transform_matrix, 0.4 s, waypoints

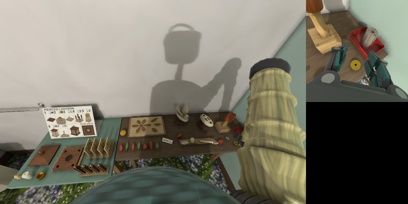R 480 -780 107, 50 -55 -67, -75 -66 -1, 58. Camera 133 -9 916, 72 -7 -69, -9 -100 0
matrix: 0.435 -0.752 0.495 0.480 -0.512 -0.659 -0.551 -0.780 0.741 -0.014 -0.671 0.107; gripper: 0.058

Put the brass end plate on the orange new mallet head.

matrix: 0.380 -0.740 0.555 0.474 -0.430 -0.673 -0.602 -0.795 0.819 -0.010 -0.574 0.060
